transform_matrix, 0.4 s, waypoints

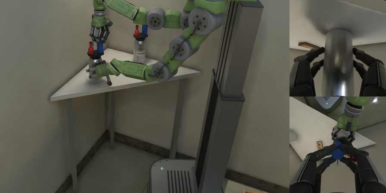R 550 -259 1076, 0 -1 -100, 64 77 0, 4, tips 19 -10 145, 18 10 145, -18 11 145, -18 -12 145. L 573 -248 884, 48 -69 -54, 82 58 0, 67, tips 18 43 146, 18 -40 147, -18 -39 147, -18 43 147. Base. Camera 359 1517 1942, -3 -82 -57, -100 0 6
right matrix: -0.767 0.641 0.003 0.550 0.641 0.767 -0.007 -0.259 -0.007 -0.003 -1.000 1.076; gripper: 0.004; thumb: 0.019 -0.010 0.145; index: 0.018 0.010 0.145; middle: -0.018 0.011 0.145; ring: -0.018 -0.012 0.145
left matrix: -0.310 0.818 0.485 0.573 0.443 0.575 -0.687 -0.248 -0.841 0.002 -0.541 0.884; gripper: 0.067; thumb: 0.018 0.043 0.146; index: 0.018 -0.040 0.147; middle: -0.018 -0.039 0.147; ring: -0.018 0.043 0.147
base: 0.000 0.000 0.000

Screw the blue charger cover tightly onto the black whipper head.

right matrix: 0.052 0.999 0.000 0.550 0.999 -0.052 -0.003 -0.258 -0.003 0.000 -1.000 1.078; gripper: 0.000; thumb: 0.019 0.001 0.140; index: 0.018 -0.007 0.137; middle: -0.018 -0.006 0.137; ring: -0.018 0.005 0.137
left matrix: -0.306 0.818 0.488 0.572 0.440 0.576 -0.689 -0.248 -0.845 0.004 -0.535 0.885; gripper: 0.052; thumb: 0.019 0.025 0.144; index: 0.017 -0.010 0.140; middle: -0.019 -0.010 0.140; ring: -0.018 0.010 0.140
